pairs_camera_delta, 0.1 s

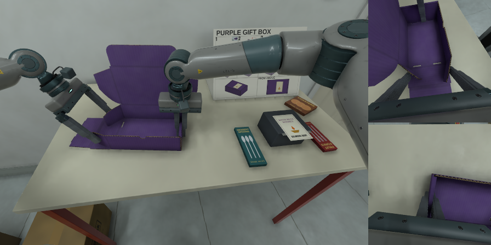R -11 37 613, 0 70 71, -100 -2 2, 9. L -291 9 596, 47 63 61, -2 70 -71, 128. Base. Head 10 45. Camera 476, 0 -71 -70

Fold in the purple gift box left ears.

R: position x=+0 y=+4 z=+3 rotation rx=-0.2 ry=-0.2 rz=-0.2 grip=-3 | L: position x=+11 y=-1 z=+1 rotation rx=+0.4 ry=-1.7 rz=+1.0 grip=-10 | head pan=+0.1 tilt=+0.1
